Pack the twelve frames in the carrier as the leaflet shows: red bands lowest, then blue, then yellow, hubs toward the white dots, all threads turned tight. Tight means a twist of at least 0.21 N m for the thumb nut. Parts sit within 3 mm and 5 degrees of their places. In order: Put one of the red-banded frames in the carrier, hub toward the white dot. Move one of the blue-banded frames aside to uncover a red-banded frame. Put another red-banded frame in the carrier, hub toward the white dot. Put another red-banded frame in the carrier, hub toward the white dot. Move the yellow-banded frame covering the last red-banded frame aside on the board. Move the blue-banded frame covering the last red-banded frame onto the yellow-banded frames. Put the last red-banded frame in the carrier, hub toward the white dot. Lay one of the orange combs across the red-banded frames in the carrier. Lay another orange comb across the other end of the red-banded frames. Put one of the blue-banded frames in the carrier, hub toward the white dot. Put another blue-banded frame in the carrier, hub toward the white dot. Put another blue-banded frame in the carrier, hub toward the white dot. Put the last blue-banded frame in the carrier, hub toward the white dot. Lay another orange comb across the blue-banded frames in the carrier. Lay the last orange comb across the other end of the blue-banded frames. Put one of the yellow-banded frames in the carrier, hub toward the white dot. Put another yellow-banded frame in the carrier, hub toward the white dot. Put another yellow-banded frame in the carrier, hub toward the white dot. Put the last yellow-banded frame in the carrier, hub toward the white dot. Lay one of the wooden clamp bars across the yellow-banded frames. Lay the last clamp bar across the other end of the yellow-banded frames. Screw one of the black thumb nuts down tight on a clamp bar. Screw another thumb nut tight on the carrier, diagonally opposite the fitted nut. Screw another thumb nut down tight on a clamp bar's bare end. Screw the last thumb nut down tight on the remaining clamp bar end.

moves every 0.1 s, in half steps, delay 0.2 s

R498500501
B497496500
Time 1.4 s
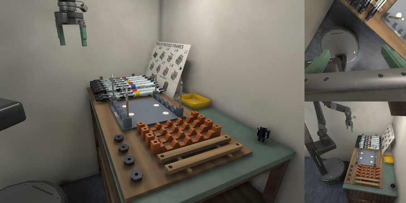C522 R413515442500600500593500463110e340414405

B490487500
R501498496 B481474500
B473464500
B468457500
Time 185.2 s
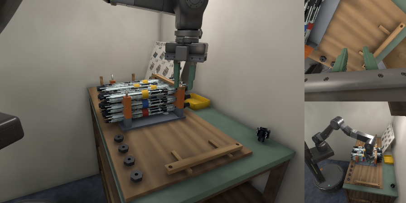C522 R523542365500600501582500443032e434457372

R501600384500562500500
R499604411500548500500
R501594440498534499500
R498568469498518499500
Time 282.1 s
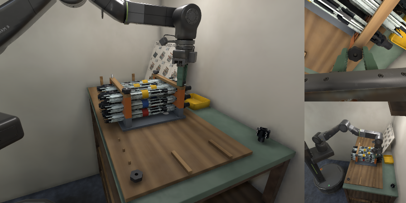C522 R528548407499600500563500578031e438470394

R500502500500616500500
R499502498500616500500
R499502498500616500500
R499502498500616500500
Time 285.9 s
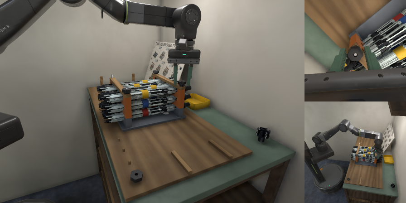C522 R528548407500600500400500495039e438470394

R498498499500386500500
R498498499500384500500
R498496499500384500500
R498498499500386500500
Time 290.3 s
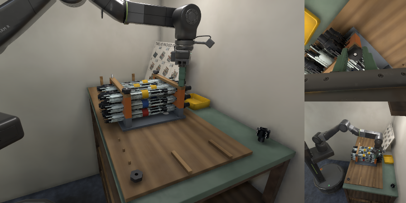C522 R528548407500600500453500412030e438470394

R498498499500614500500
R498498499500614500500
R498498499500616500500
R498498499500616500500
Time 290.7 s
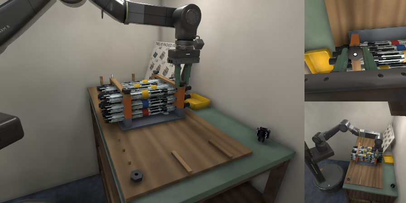C522 R528548407500600500402500478030e438470394

R498498499500602500500
R498498499500580500500
R498498499500550500500
R498498499500522500500
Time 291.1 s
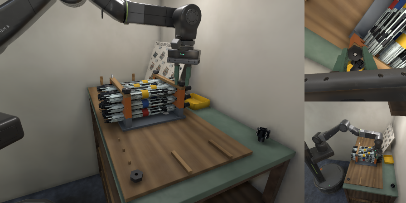C522 R528548407500600500416500555030e438470394

hold
hold
R498498499500500500510
hold
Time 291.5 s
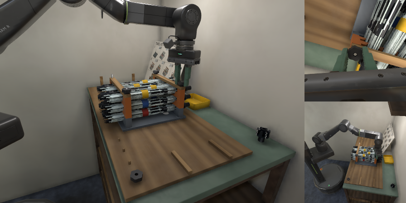C522 R528548407500600500426500568030e438470394

hold
hold
R498498499500494500500
R498496499500474500500
R498496499500450500500
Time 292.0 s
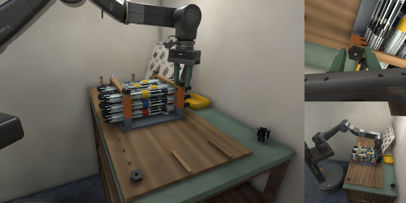C522 R528548407500600500425500566040e438470394

R498498499500422500500
R498498501500398500500
R498498501502386499500
R498498499502384499500
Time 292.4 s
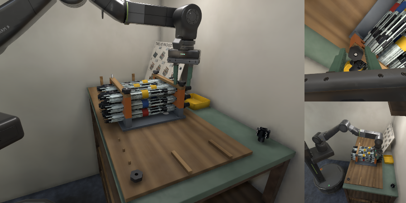C522 R528548407499600500401500517040e438471394

R497498497499386498500
R496498499499386498500
R496496501500384500500
R498496501500384500500
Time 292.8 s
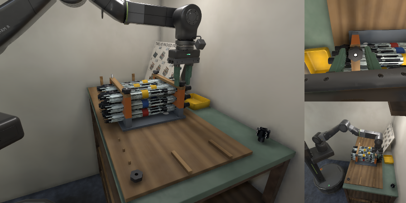C522 R528548407500600500424500435040e438470394

R498498499500386500500
R498498499500386500500
R498498499500384500500
R498498499500384500500
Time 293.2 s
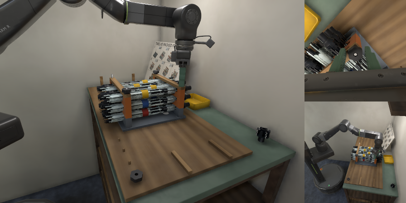C522 R528548407500600500501500400040e438470394

R496498499500386500500
R496498499500386500500
R498498499499384498500
R498498499499384498500
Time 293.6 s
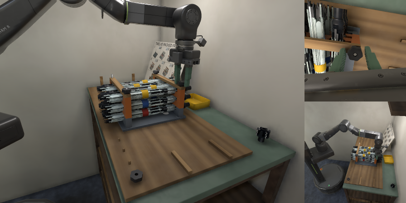C522 R528548407500600500577500436040e438470394

R498496499500384500500
R498498501500386500500
R498498499500386500500
R496498499500384500500
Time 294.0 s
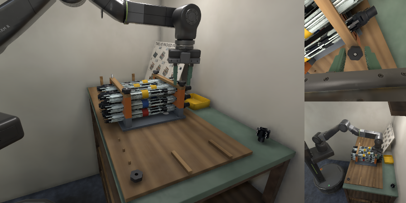C522 R528548407500600500598500518040e438470394

R498498499502384499500
R498498499502390499500
R498498499499410498500
R498496499499434498460
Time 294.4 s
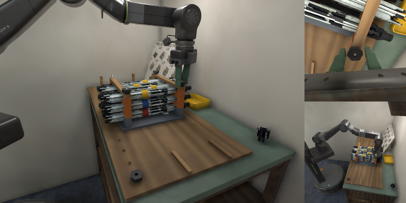C522 R528548407500600501550500586040e438470394

R498496499500464500500
hold
hold
R498500499500504500500
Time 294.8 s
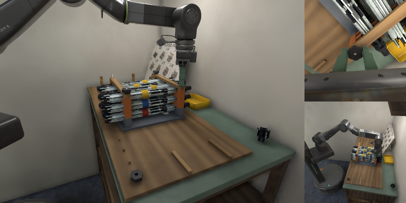C522 R528548407500600500521500598030e438470394

R498500499500524500500
R498500499500550500500
R498500499500580500500
R498500499500604500500
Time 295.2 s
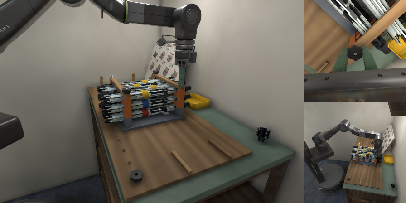C522 R528548407500600500539500592030e438470394

R498500499500614500500
R498500501500616500500
R498500501500618500500
R498500501500618500500
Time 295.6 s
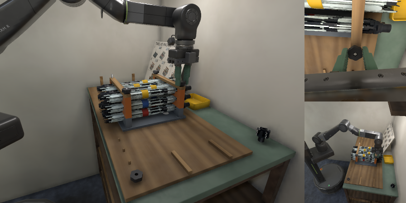C522 R528548407500600500594500535030e438470394

R498500501500616500500
R498500501500614500500
R498500501500616500500
R498500501500616500500
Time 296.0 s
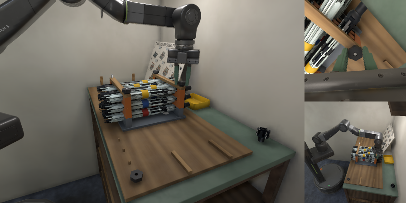C522 R528548407500600500587500450030e438470394

R498500501500616500500
R498500501502616499500
R498500501502614499500
R498500501502614499500
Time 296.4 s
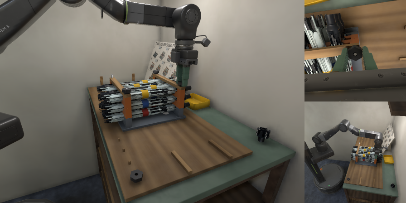C522 R528548407500600500517500401030e438470394

R498500501502616499500
R500500500502616499500
R500500500502616499500
R499500498502614499500
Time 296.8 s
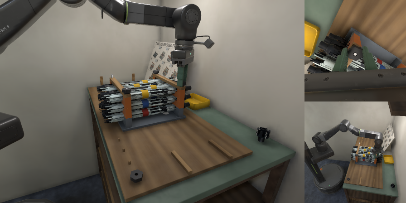C522 R528548407500600500435500424030e438470394

R498500499500614500500
R498500499500616500500
R498500499500616500500
R498500499500612500500
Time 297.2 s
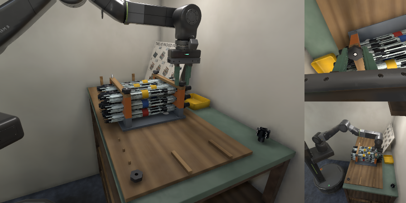C522 R528548407500600500400500500030e438470394

R498500499500592500500
R498500499500566500500
R498500499500534500500
hold
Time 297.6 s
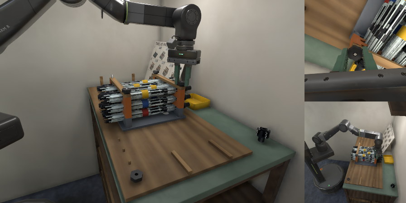C522 R528548407500600500423500564030e438470394

R498500499500502500500
hold
hold
R498500499500498500510
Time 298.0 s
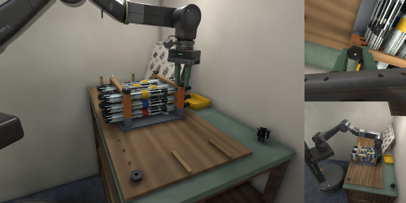C522 R528548407500600500426500568030e438470394

R498500499500498500509
hold
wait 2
R498496499
R498496499500496500500
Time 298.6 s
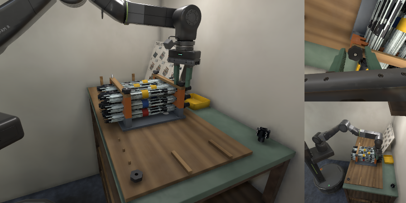C522 R528549407500600500426500567039e438470394

R498496499500476500500
R498498499500450500500
R498498499502420499500
R498498499502396499500
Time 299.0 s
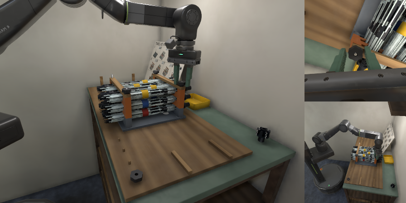C522 R528548407500600500415500552039e438470394

R498498499499388498500
R498498501499386498500
R496496501500384500500
R498498499500384500500
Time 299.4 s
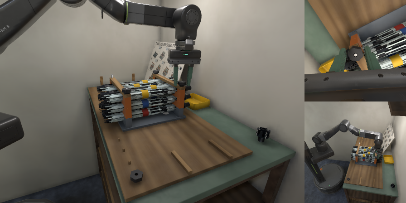C522 R528548407500600500404500474039e438470394

R498498499500384500500
R498498499500386500500
R498498499500386500500
R496498499500384500500
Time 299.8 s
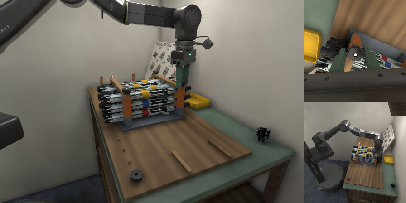C522 R528548407500600500458500409039e438470394

R496498499500384500500
R498496501499386498500
R498498501499386498500
R498498499500384500500
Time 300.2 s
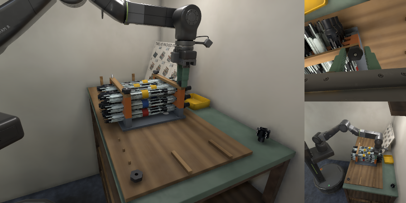C522 R528548407500600500543500410039e438470394

R498498499500384500500
R498498499500386500500
R496496499500386500500
R498498499500384500500
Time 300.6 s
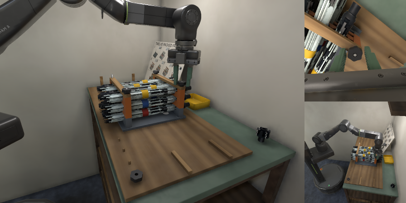C522 R528548407500600500597500475039e438470394

R498498499500384500500
R498498499500386500500
R498496499501386498500
R498498499501388498500
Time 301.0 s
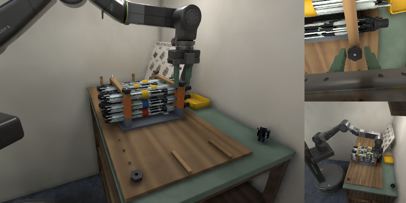C522 R528548407500600500582500558039e438470394

R498498499500408500500
R498498499500434500461
R498498499500466500500
R496496499500490500500
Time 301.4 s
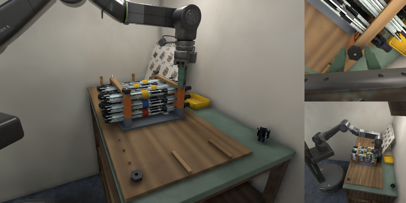C522 R528548407500600500526500597039e438470394

hold
R498498499500504500500
R498498499500524500500
R498498499500550500500
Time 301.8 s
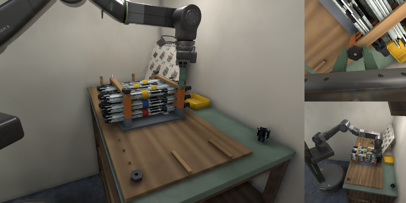C522 R528548407500600500522500597031e438470394

R498498501500580500500
R498498501500604500500
R498498501500614500500
R498498501500614500500
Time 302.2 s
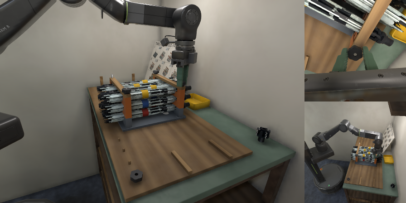C522 R528548407500600500571500570031e438470394

R498498501500614500500
R498498501500616500500
R498498501500616500500
R498498501500616500500
